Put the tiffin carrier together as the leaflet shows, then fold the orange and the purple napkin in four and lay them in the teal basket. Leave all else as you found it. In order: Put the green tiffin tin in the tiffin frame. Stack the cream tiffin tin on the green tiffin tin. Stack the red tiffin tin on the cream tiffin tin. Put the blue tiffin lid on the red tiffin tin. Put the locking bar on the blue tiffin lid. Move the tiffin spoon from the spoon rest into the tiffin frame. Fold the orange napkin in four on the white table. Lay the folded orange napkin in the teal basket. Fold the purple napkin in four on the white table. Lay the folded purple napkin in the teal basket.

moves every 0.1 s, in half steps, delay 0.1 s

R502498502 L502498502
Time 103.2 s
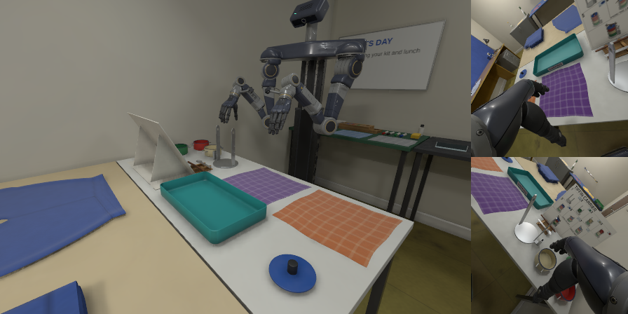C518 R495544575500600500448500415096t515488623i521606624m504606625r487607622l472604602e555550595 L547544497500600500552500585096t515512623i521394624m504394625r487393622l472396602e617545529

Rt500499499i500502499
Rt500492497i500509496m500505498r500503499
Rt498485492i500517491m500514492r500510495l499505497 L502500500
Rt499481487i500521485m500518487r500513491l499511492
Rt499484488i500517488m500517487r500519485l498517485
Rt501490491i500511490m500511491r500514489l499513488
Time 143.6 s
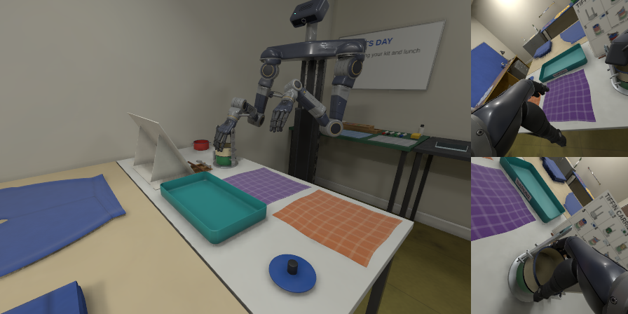C518 R489571520493600504446499416096t515490624i521604625m504603626r488601622l472597606e536547607 L549544501491598485551517584096t515512623i521394624m504394625r487393622l472396602e628548534

hold
R502498502
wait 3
Rt500513503i499494502m500494501r500498500l500501500
Rt499500500i500499500m500499500r500500501l500501500
Rt500499500i500501500m500501500r500502500
Rt500499500i500501500m500503500r500503500l500502499
R502500502t500499500i500503499m500505499r500504500l500504498
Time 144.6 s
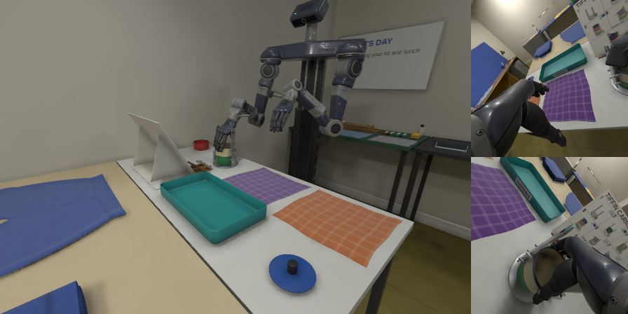C518 R490572520492600504446499416096t514486623i521606624m504603626r487601622l472597606e536548607 L549544501491598485551517584096t515512623i521394624m504394625r487393622l472396602e628549534

Rt500495497i500509495m500508496r500509497l500509495
Rt500490494i500508495m500508495r500510495l500512492
Rt500493496i500507496
Rt500498499i500505497
Rr500502499
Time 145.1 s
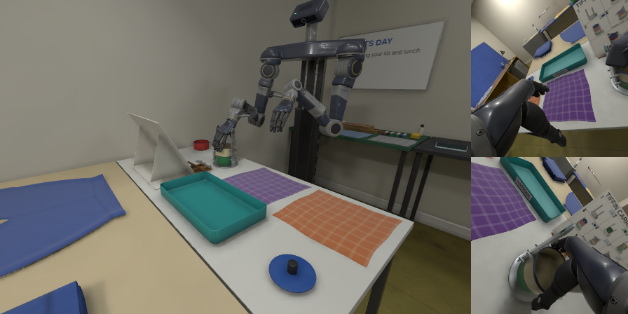C518 R490572520492600504446499416096t515479618i521612622m504614621r487613618l473608600e536548607 L549544501491598485551517584096t515512623i521394624m504394625r487393622l472396602e628549534

R502492502t501501500l499504497
R502480502
R502458502
R502432500
R502412500e420472493
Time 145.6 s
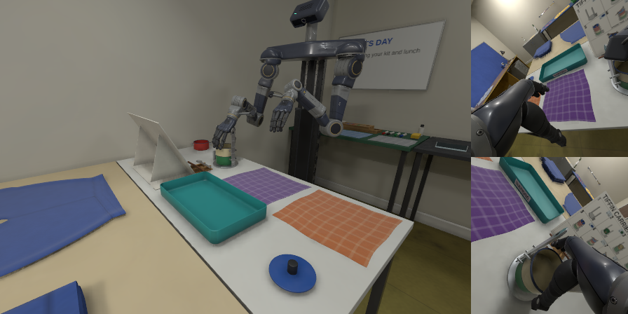C518 R490567520492600504446499416096t516480618i521612621m504614621r487615617l472610598e533547607 L549544501491598485551517584096t515512623i521394624m504394625r487393622l472396602e628549534

R502400500e409464485
R501402504500502500500e416462478
R499412506500506498500e430462476
R494438515500512498500e453472483
R488470526500520500500
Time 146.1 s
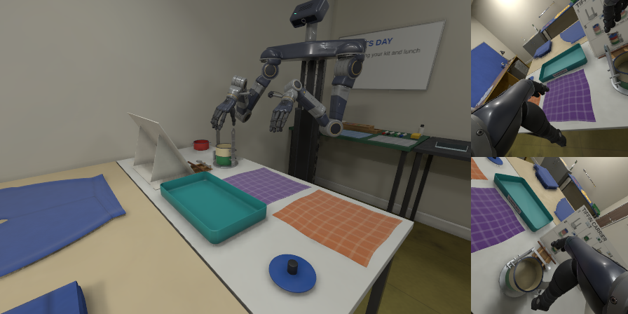C518 R489542520493600504445499417096t516480618i521612621m504614621r487615617l472611598e511538603 L549544501491598485551517584096t515512623i521394624m504394625r487393622l472396602e628549534

R481496533500528500500
R477510540500532500500
R476520542502534502500
R476522542502536502500
R476522542502536500500
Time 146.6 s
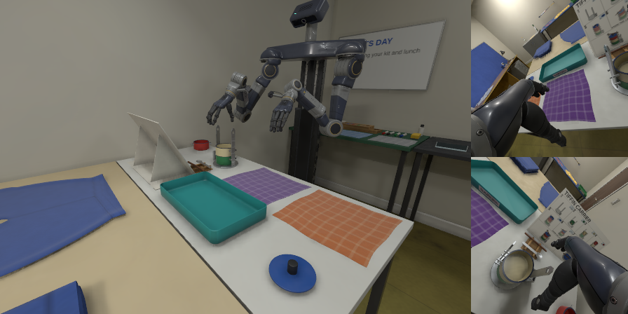C518 R483541530494600506425499434096t516480618i521612621m504614621r487615617l472611598e514539604 L549544501491598485551517584096t515512623i521394624m504394625r487393622l472396602e628549534

R476520542500536500500
R476520544500536502500e524510513
R476522544502534502500e522508511
R476522542502534500500
R476520542500536500500
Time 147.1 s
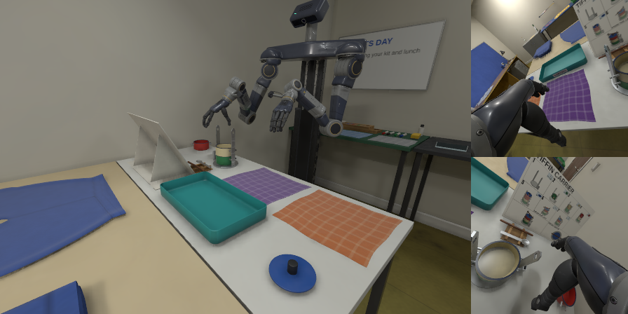C518 R476547541496600508407500463096t516480618i521612621m504614621r487615617l472611598e521543607 L549544501491598485551517584096t515512623i521394624m504394625r487393622l472396602e628549534

R476520542500536500500
R476520544502536500500
R476520544502536502500
R476522542500536502500
R476520542500534500500
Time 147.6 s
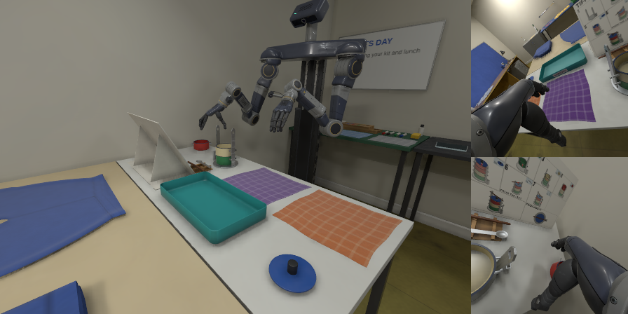C518 R469553553500600509400500497096t516480618i521613621m504614621r487615617l472611598e527545607 L549544501491598485551517584096t515512623i521394624m504394625r487393622l472396602e628549534

R474520542502534500500e495498505
R474520542502536500500e493496505
R476520544500536500500e496498501
R476520542500536500500e496498501
R476520542502534500500e490496499
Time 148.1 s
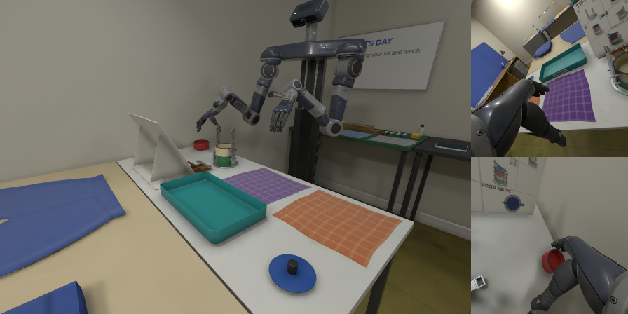C518 R461560565503600509405501531096t516480618i521613621m504614621r487615617l472611598e527545607 L549544501491598485551517584096t515512623i521394624m504394625r487393622l472396602e628549534

R476520542502534502500e488496500
R476520542500536502500
R476520544500536500500
R476520544500536500500
R476520542500536500500
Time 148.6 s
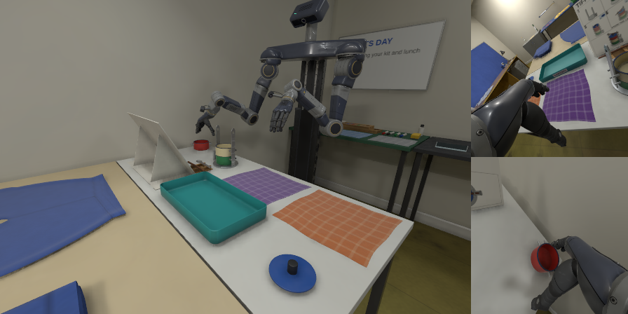C518 R454566577507599508421500561096t516480618i521613621m504614621r487615617l472611598e524544607 L549544501491598485551517584096t515512623i521394624m504394625r487393622l472396602e628549534

R476520542500534500500
R476520542502534500500
R477518540502532500500
R483514533500526500500
R489508524500518502500
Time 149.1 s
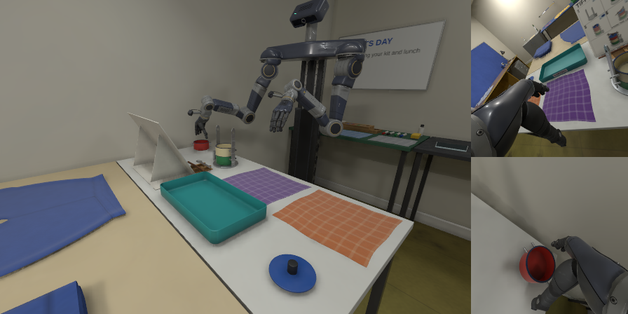C518 R447572588510599506445500584096t516480618i521613621m504614621r487615617l472611598e519542606 L549544501491598485551517584096t515512623i521394624m504394625r487393622l472396602e628549534

R494504513500510502500
hold
R502498502500502500500
hold
hold
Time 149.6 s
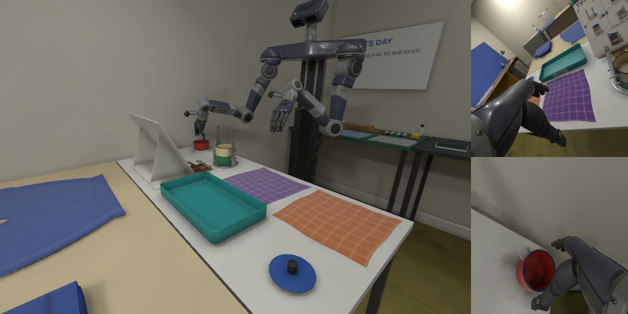C518 R445574591510599505453500589096t516480618i521613621m504614621r487615617l472611598e517541606 L549544501491598485551517584096t515512623i521394624m504394625r487393622l472396602e628549534

R502504500500498500500t499501501i500502499m500499501r500498501l499500500
R502512500
R502522502m500499501r500499501
R502530502i500501498l500501499e505502505
R502534502t500501500
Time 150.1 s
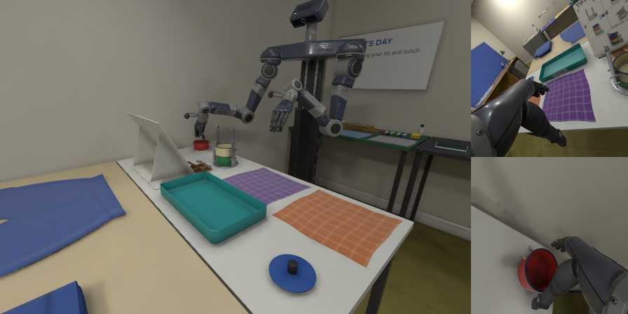C518 R445577591510599505453500588096t515481619i521613621m504613622r487613618l472610599e518541606 L549544501491598485551517584096t515512623i521394624m504394625r487393622l472396602e628549534

R502532502500498500500
R504526499
R504518499
Ri501505497
Ri501505497
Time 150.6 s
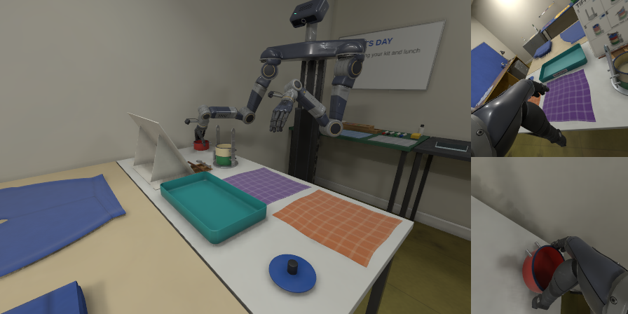C518 R445585592510599505452500588096t515482619i521611622m504613622r487614618l472608600e520542606 L549544501491598485551517584096t515512623i521394624m504394625r487393622l472396602e628549534

Ri500504497
hold
Rt500503502i500492503m500495502r500495503l500493504
Rt500504503i500490504m500495503r500494503
Ri500497502m500495503r500494503
Rt500501500m500495502r500494501l499495503
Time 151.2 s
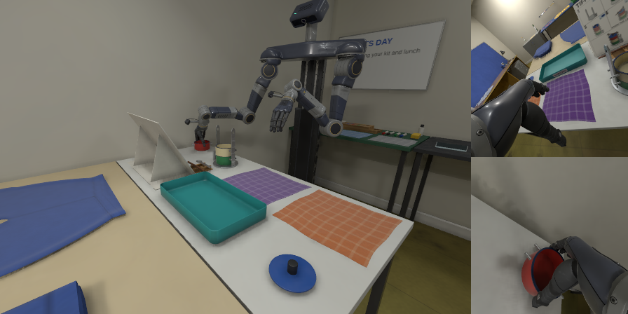C518 R445585591510599505452500588096t515482621i521603625m504609624r487609621l473599605e520542606 L549544501491598485551517584096t515512623i521394624m504394625r487393622l472396602e628549534

Rt501501499m500495500r500495500l499494503
Rm500495500r500495500
Rm500495500r500495500l500496501
Rt500498499m500494500r500495500l500496501
Rm500494500r500495500l500494501
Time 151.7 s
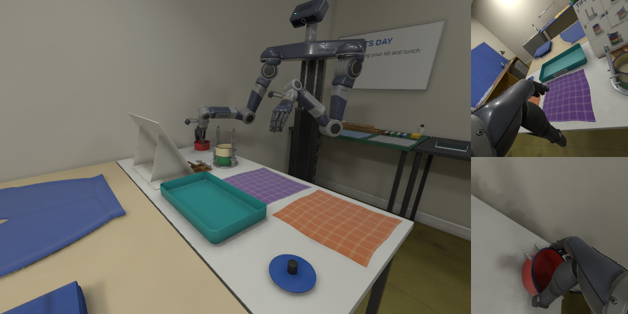C518 R445585592510599505452500588096t515483620i521604625m504601625r487600621l472591608e520542606 L549544501491598485551517584096t515512623i521394624m504394625r487393622l472396602e628549534

Rt500498499m500494500r500495500l500492501
Ri500499500m500499500r500498500l500496500
Rt500508503i500495502m500498501l500511497
Rt500518505i500491502m500496500
Rt500525505i500488502m500493500
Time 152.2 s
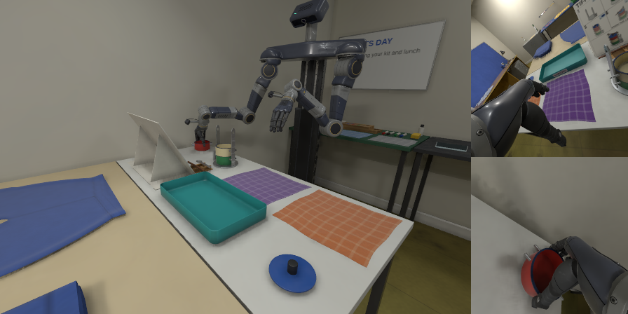C518 R445585591510599505452500588096t515484620i521600626m504596625r488595621l472592608e520542606 L549544501491598485551517584096t515512623i521394624m504394625r487393622l472396602e628549534

Rt500521504i500489502m500491500
Rt499520503i499485503m500485500r500495501l500498501
Rt499518503
hold
hold
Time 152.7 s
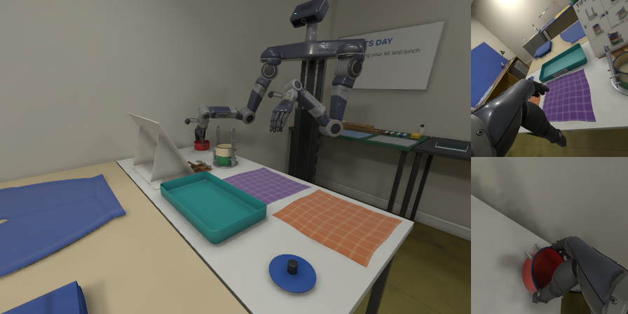C518 R445584591510599505452501588096t516488622i521600626m503598625r487595622l472594607e520542606 L549544501491598485551517584096t515512623i521394624m504394625r487393622l472396602e628549534

R502492500
R502482500
R505464495500496502500t497520503r501497500
R511452490500490502500
R517448479500480500500
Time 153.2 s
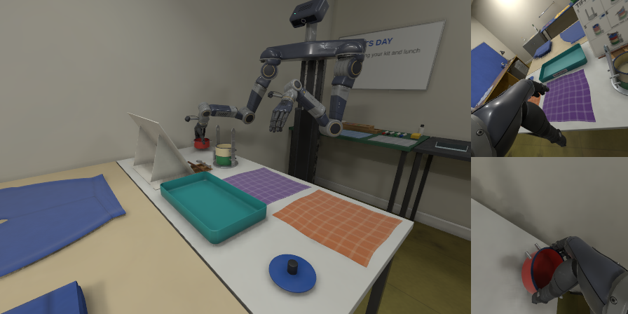C518 R445579591509599505450501587096t517487622i521600626m503597625r487594622l472594607e519542606 L549544501491598485551517584096t515512623i521394624m504394625r487393622l472396602e628549534

R520448471500472500500
R523452466500468500500
R525454464500466500500e507500507
R527454464500466500500t496519503m501486500e503500508
R527454464500466500500e503500504
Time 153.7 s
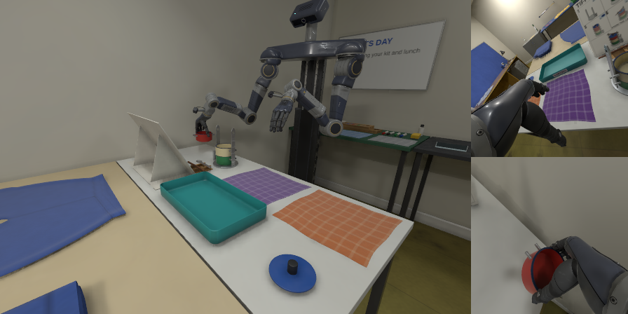C518 R450566582507599507428500569096t516487622i521600626m503598625r487594622l472594607e522543607 L549544501491598485551517584096t515512623i521394624m504394625r487393622l472396602e628549534

R527454462500464500500e500500502
R527454462500464500500e496498503
R527456462500466500500
R527454462500466500500
R527454462500464500500
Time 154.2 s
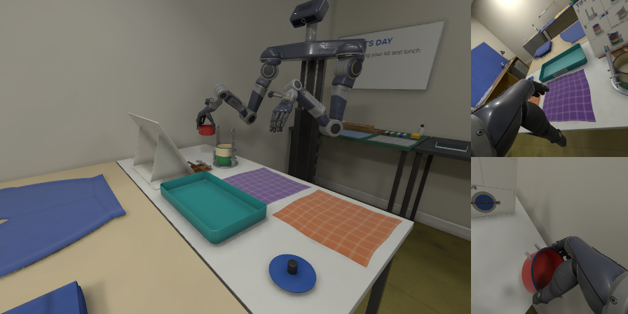C518 R457554571504599510409500541096t515487622i521600626m504597626r487595622l472594607e522543608 L549544501491598485551517584096t515512623i521394624m504394625r487393622l472396602e628549534

R527454464500464498500
R527454464500464498500
R525454462498464500500
R527454462498466500500t497518502e470484500
R527454464500466500500
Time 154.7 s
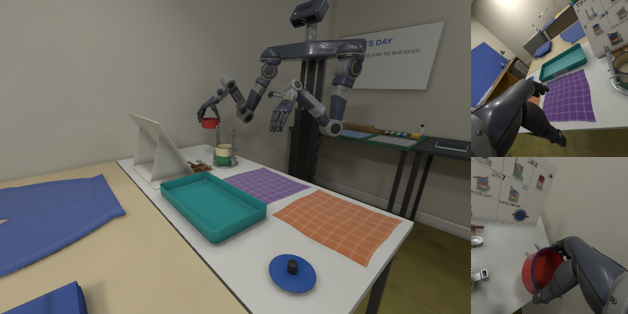C518 R463542561501599510400500508096t515487622i521600626m504597626r487595622l472594607e517540608 L549544501491598485551517584096t515512623i521394624m504394625r487393622l472396602e628549534

R527454464500464500500
R527454464500464500500
R527454464500466500500
R527456462500466500500
R527462462500464500500
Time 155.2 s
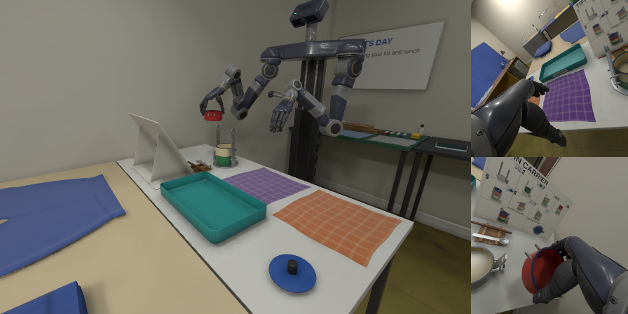C518 R470530550497599511403500474096t515488622i521600626m504598626r487595622l472594607e508535605 L549544501491598485551517584096t515512623i521394624m504394625r487393622l472396602e628549534

R529470460498464500500
R532486455498466498500t497516502i499484502e486488488
R534500453500466498500e493494491
R535508450500464500500e501502490
R535512450498464500500e505506489
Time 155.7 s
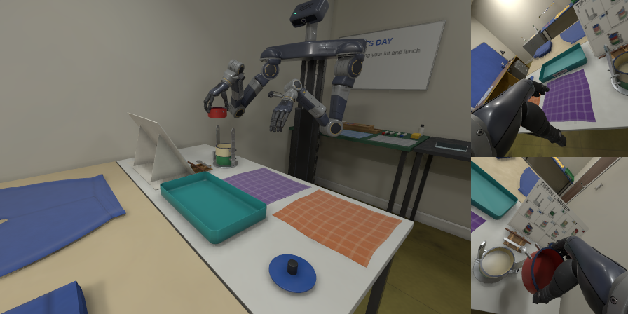C518 R478526538495599509418501443095t515488622i521598626m504598626r487595622l472594607e503531601 L549544501491598485551517584096t515512623i521394624m504394625r487393622l472396602e628548534

R535512450498464500500
R535512450500466500500
R534512453500468500500
R532512457498470500500
R524508468498478500500
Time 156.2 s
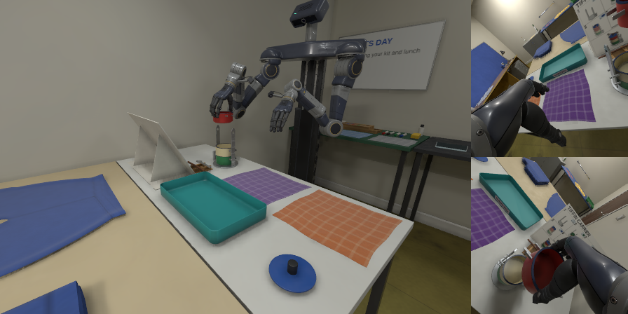C518 R486530524492599507440501420095t515488622i521598626m504598626r487595622l472594607e503532598 L549544501491598485551517584096t515512623i521394624m504394625r487393622l472396602e628549534

R518504481500486500500
R509500493500492500500
hold
hold
hold
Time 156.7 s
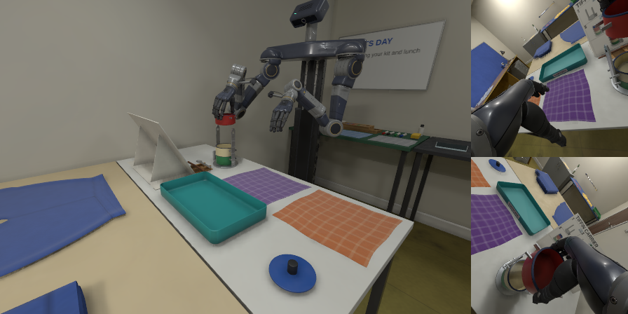C518 R489531520492599506449501414095t515488622i521598626m504598626r487595622l472594607e504532597 L549544501491598485551517584096t515512623i521394624m504394625r487393622l472396602e628549534

R502502500t498516502r500496501
R502510498502500502500
R502522498505498503500
R500534498505498503500
R502542500r501497500e523516517
R502548502e529520520
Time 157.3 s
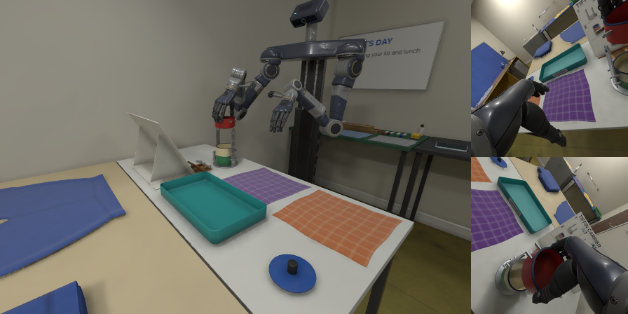C518 R488537519490599508449502414095t516488622i521598626m504598626r487595622l472594607e506534598 L549544501491598485551517584096t515512623i521394624m504394625r487393622l472396602e628549534

R502558502e541526520
R504564499
R504562499
R504556501
R502540502
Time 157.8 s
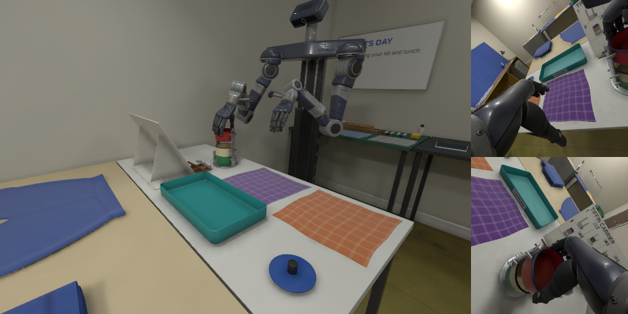C518 R488553519490599508449502414095t516488622i521598626m504598626r488595622l472594607e518541603 L549544501491598485551517584096t515512623i521394624m504394625r487393622l472396602e628549534

R502526500
R502514500
R502508502
R502502502
hold
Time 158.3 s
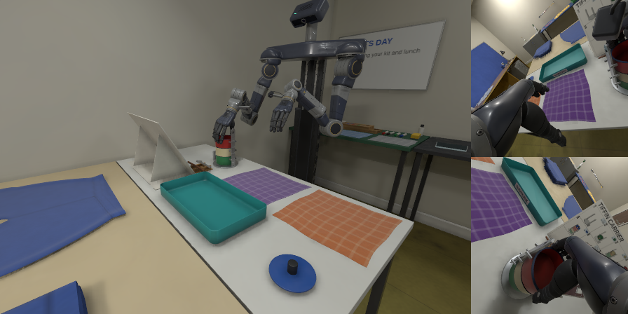C518 R488561519490599508449502414095t516488622i521598626m504598626r488595622l472594607e524544604 L549544501491598485551517584096t515512623i521394624m504394625r487393622l472396602e628549534

hold
Rt499508501i500493501m501493500r500498500
Rt501500500i500499500m500499500r500499500
Rt500498500i500501500m500501500r500501500l500501499
Rt499497499i500502500m500502500r500503500l500503499
Rt499498499i500503499m500504500r500504500l500504498
Rt499496498i500507497m500508499r500510499l500509495
Rt499492496i500514493m500513496r500516495l500512493
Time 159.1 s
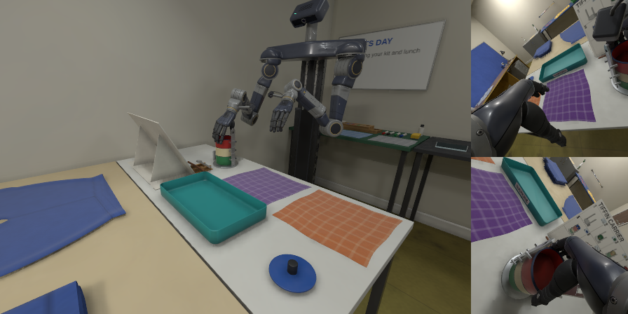C518 R488561519490599508449502414096t516484621i521601625m504601626r487598622l472597606e524544604 L549544501491598485551517584096t515512623i521394624m504394625r487393622l472396602e628549534

Rt499495497i500510495m500510495
Rt500499499m500506497r500508497l500508495
Rt500501500r500503499
Rt500502500
Rt500501500
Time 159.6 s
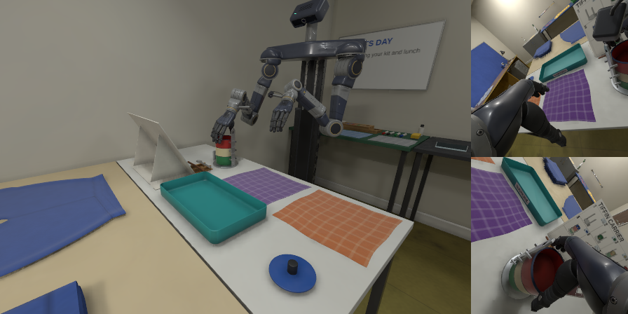C518 R488561519490599508449502414096t515479618i521613619m504614621r487615617l472611597e524544604 L549544501491598485551517584096t515512623i521394624m504394625r487393622l472396602e628549534

Rt501500500
Rt499500500
R502494500t499500500
R502482500
R502462502
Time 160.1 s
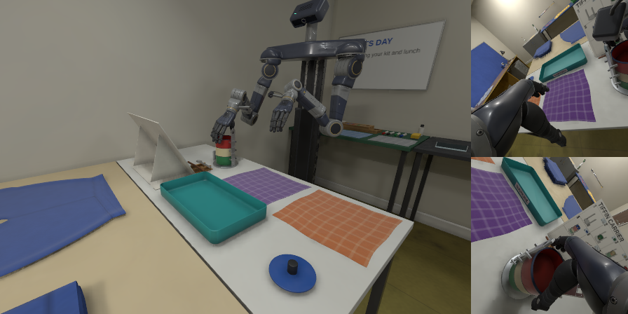C518 R488560519490599508449502414096t515480618i521613619m504614621r487615617l472612597e524544604 L549544501491598485551517584096t515512623i521394624m504394625r487393622l472396602e628549534

R504438501e446474488
R502422502
R502416502
R502424500
R502446500
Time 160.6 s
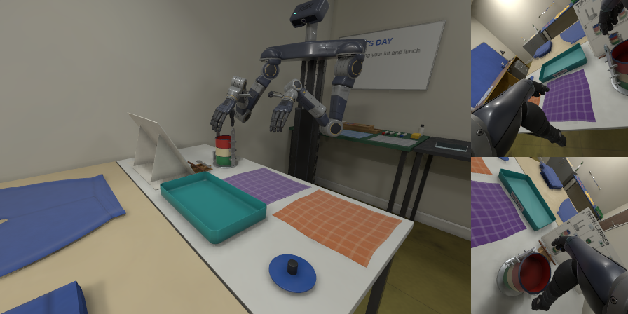C518 R488543519490599508449502414096t515480618i521613619m504614621r487615617l472612597e511538600 L549544501491598485551517584096t515512623i521394624m504394625r487393622l472396602e628549534

R502470502
R504488501
hold
hold
hold
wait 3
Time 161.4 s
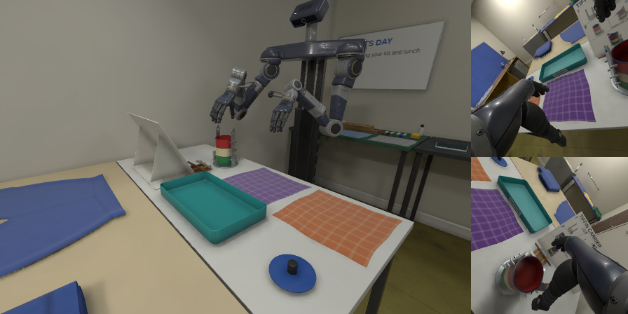C518 R488536519490599508449502414096t515480618i521613619m504614621r487615617l472612597e505534597 L549544501491598485551517584096t515512623i521394624m504394625r487393622l472396602e628549534

hold
R502494502 L502494502
R502482502e494478501 L502480502e500482500
R502466500e496462501 L502466500e502466500
R502462500e500460500 L502464500e504460501
R504472501e502470500 L504474501e502470502
Re500486500 L504486501
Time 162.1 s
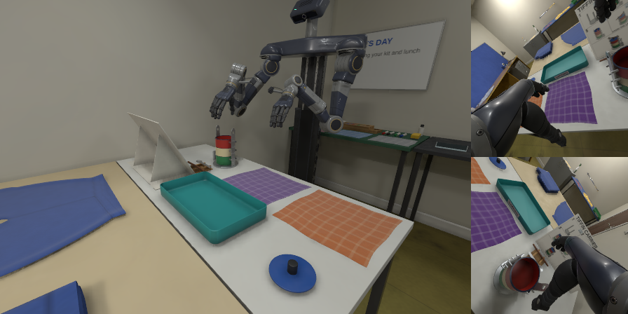C518 R488530519490599508449502414096t515480618i521613619m504614621r487615617l472612597e505527598 L549538501491598485551517584096t515512623i521394624m504394625r487393622l472396602e628543534

hold
R502498500
hold
hold
hold
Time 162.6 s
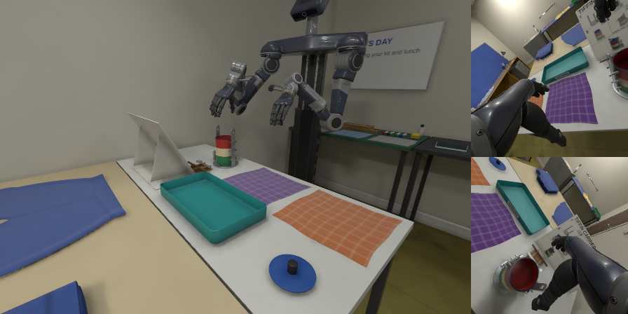C518 R488528519490599508449502414096t515480618i521613619m504614621r487615617l472612597e505526598 L549537501491598485551517584096t515512623i521394624m504394625r487393622l472396602e628541534

Lr500502500
Li501500500m501500500r500520501l501508504
Li502500500r501551487l503537506
Li502500500m502500500r502561457l507560486
Lr502539448l506551460
Lr502513465l506523456
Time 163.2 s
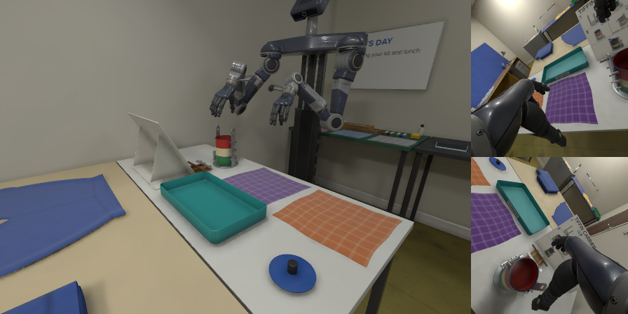C518 R488528519490599508449502414096t515480618i521613619m504614621r487615617l472612597e505526598 L549537501491598485551517584096t515512623i523395624m506394625r489456592l475451598e628541534

Lr501501486l501503473
Lr500500495l500500490
L504500499t500496501i500507501m500504500l500500496
R502498502 L515502492500498500500t500488501i500515501m500512500
L530506484500496500500i500514500m500512500
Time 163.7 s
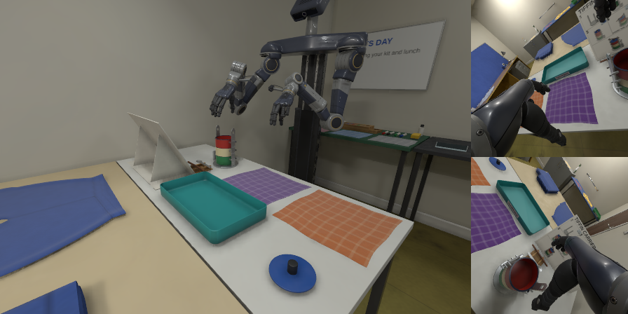C518 R488528519490599508449502414096t515480618i521613619m504614621r487615617l472612597e505526598 L549537501491598485551517584096t515509624i523400625m506397625r490460566l479461560e628541534

R502498502 L552512470502494500500t500487500i501511500m500512500
R503498504498500500500 L573516457504492499500t500488500i501512500m500512500
R503498504 L584518450502490500500t500487500i500513500m500512500
R503498504498500500500 L590520449502490500500t500487500i500511500m500512500
R501498506496500501500 L589522447502490498500t500490500i500505500m500507500
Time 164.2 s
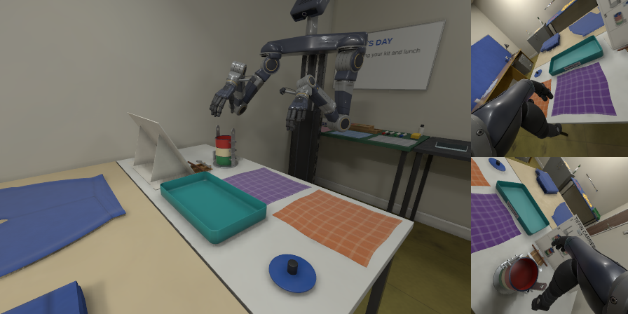C518 R488528520490599507449501414096t515480618i521613619m504614621r487615617l472612597e505526598 L566541490492599487545515588054t515489624i524422625m506418625r490460566l479461560e639543539

R501498506 L589522447502490498500t500497500i500502500m500505500
R499500506496500501500 L587520447502490498500t500498500m500504500
R499500508496500499500 L587520447502488500500t500495499i499504499m500504499r500500499
R499500508496500499500 L589522447504488499500t500498500i500501500m500501500
R499498508496500501500 L589520447504490497500i500499500
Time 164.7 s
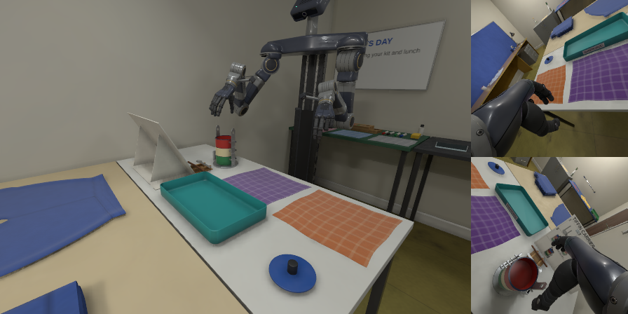C518 R487528521490599504449498414096t515480618i521613619m504614621r487615617l472612597e508528601 L591547475495599489536512592038t515479624i523427625m506426625r490460566l479461560e651542549

R499500508494500501500 L587520447502490498500
R499500510494500499500 L587522447502490498500t500501500
R499500510494500499500 L589522447502488498500
R497500510494500501500 L587522447502488500500
R497500510492500501500 L587524447502490500500r500500501
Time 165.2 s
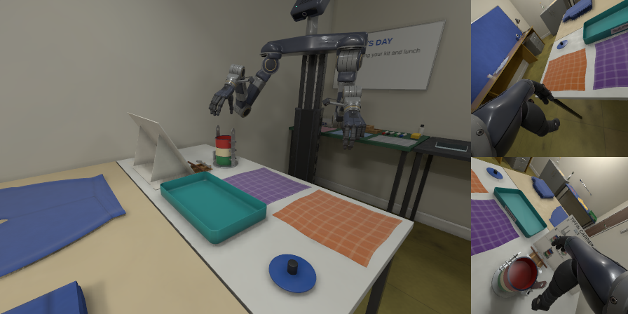C518 R487529523491600498449494414096t515480618i521613619m504614621r487615617l472612597e512531604 L615553460497600492527509596040t515481624i524426625m506426625r490460566l479461560e649542553

R497500510492500499500 L587524447502490500500
R499500510494500499500 L588526449502490500500
R497500510494502501500 L587528447502488498500
R497500510494502501500 L587528447502488498500
R499500510496500499500 L588526449502490500500
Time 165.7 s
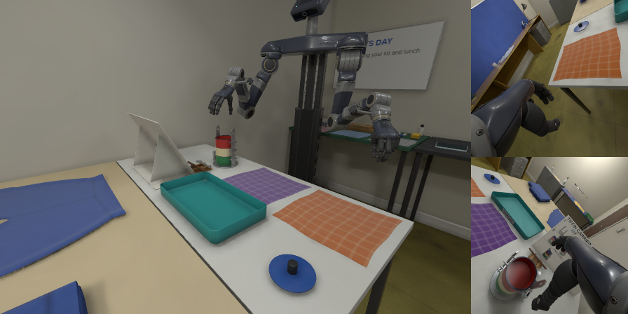C518 R486529525490599492449488415096t515480618i521613619m504614621r487615617l472612597e518534606 L638561444498600494517506598040t515481624i524426625m506426625r490460566l479461560e641543544

R499498508496500501500 L586526449502490500500
R499498508496500501500 L585526447502490498500
R499500508496500499500 L587526447504490497500
R499500506496500499500 L588526449504488499500
R501500506 L586526449502488498500
